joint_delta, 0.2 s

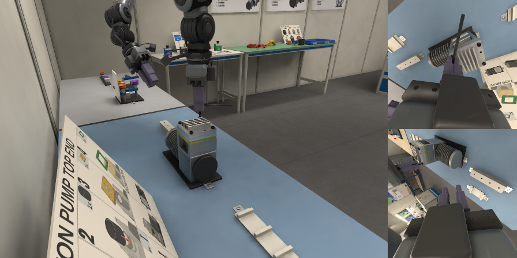R joints 59 86 -99 115 -35 24 115, 299 -293 227, 0 71 -70, 0 -70 -71, 20. L joints 84 3 -114 100 -67 -9 -53, 347 -27 201, 0 0 -100, 86 51 -1, 4. Torso joints 656. Base. Camera 854 408 434, -67 -61 -42, -66 75 -3

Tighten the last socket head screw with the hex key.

L483504521494476489777496 B500500500
